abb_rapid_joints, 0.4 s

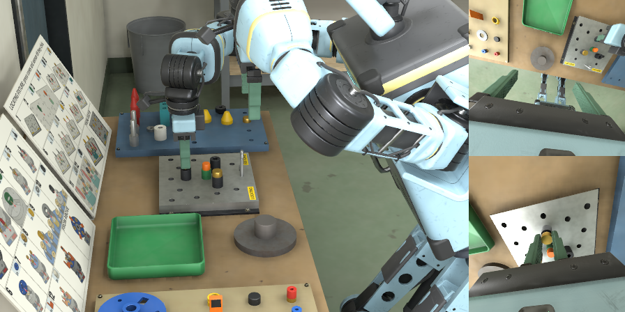R joints 118 17 -88 86 -87 92 -111, 522 -42 52, -1 0 -100, 0 -100 0, 20. L joints 143 38 -78 105 -59 110 -104, 401 163 281, 0 0 -100, 0 -100 0, 110. Torso joints 416. Base. Camera 541 1476 855, -7 -88 -46, -100 9 0
T_ROB_R: MoveAbsJ [118.1,16.8,-88.4,86.2,-87.4,92.5,-110.7], vmax, fine, tool0;
T_ROB_R: g_MoveTo 20.4;
T_ROB_L: MoveAbsJ [143.4,37.5,-77.9,105.5,-59.3,110.3,-103.8], vmax, fine, tool0;
T_ROB_L: g_MoveTo 110.0;
Set_torso [416.4];
Set_base [0.0,0.0,0.0];

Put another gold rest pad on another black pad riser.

T_ROB_R: MoveAbsJ [117.4,16.8,-88.9,86.3,-88.1,91.7,-110.7], vmax, fine, tool0;
T_ROB_R: g_MoveTo 0.4;
Set_base [-0.1,0.1,0.0];
